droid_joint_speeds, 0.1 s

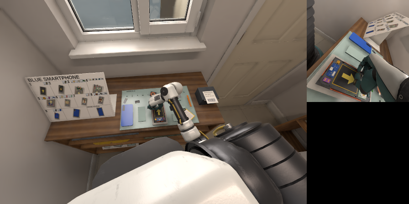R joints 3 12 108 45 -92 -59, 392 -187 38, 0 -1 -100, 36 93 -1, 0, tips 18 37 106, 18 58 108, 7 44 74, -10 40 66, -22 39 60. Torso joints 380. Base. Camera 64 -31 708, 49 -21 -85, -39 -92 1

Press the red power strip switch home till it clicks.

[-0.07, 0.01, 0.05, -0.05, 0.12, 0.13, 1.00, 0.000, 0.000, 0.000, 0.000, 0.000, 0.000, 0.000, 0.000, 0.000, 0.000, 0.000, 0.000, 0.000, 0.000, 0.000, 0.000, 0.000, 0.000, 0.00]
